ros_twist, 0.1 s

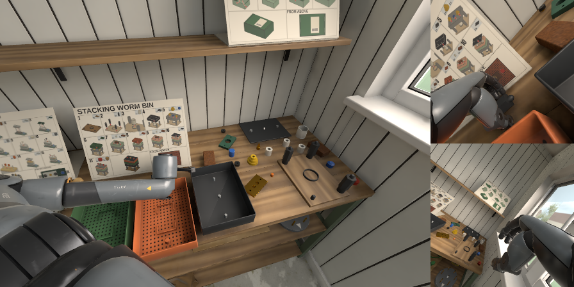R 363 -441 445, 43 37 -82, 64 52 57, 44, tips 16 16 123, 26 76 124, 6 77 125, -13 40 66. L 429 449 20, -6 17 -98, -71 -70 -8, 49, tips 17 -14 124, 26 -79 124, 6 -79 124, -13 -40 67. Base. Head 30 42. Camera 123 42 618, 64 37 -67, 50 -87 0

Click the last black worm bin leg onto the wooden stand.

right_twist: {linear: {x: 0.000, y: 0.000, z: 0.000}, angular: {x: 0.00, y: 0.00, z: 0.00}}
right_gripper: {position: 0.044}
right_thumb: {thumb_x: 0.000, thumb_y: 0.000, thumb_z: 0.000}
right_index: {index_x: 0.000, index_y: 0.000, index_z: 0.000}
right_middle: {middle_x: 0.000, middle_y: 0.000, middle_z: 0.000}
right_ring: {ring_x: 0.000, ring_y: 0.000, ring_z: 0.000}
left_twist: {linear: {x: 0.000, y: 0.000, z: 0.000}, angular: {x: 0.00, y: 0.00, z: 0.00}}
left_gripper: {position: 0.042}
left_thumb: {thumb_x: 0.000, thumb_y: -0.025, thumb_z: 0.000}
left_index: {index_x: -0.001, index_y: 0.025, index_z: 0.000}
left_middle: {middle_x: 0.000, middle_y: 0.025, middle_z: 0.000}
left_ring: {ring_x: 0.000, ring_y: 0.000, ring_z: 0.000}
cmd_vel: {linear: {x: 0.000, y: 0.000}, angular: {z: 0.00}}
head: {pan: 0.00, tilt: 0.00}
